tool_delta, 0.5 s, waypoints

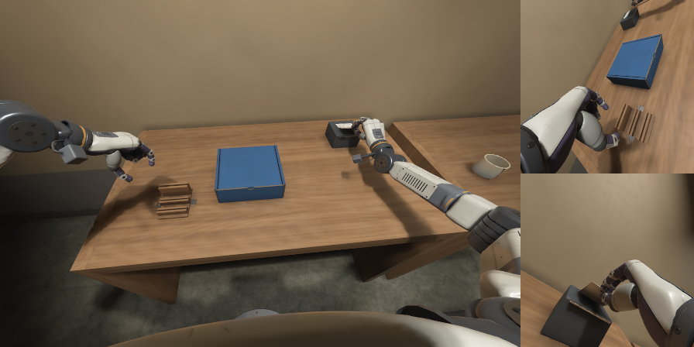R 396 476 654, -8 53 84, -6 -85 53, 0, tips 15 42 123, 23 54 124, 7 53 125, -9 40 57, -21 41 52. L -325 383 341, 0 100 0, -56 0 -83, 33, tips 15 -13 124, 16 -80 125, 7 -44 75, -10 -40 66, -22 -39 60. Base. Camera 1377, 0 76 65, 100 0 0

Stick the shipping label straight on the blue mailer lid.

R522552479t501508497i500496499m499495497r499502498l500500499 L500500500500500500501t500500500i500500500m500500500r500501499l500500499 B500500500
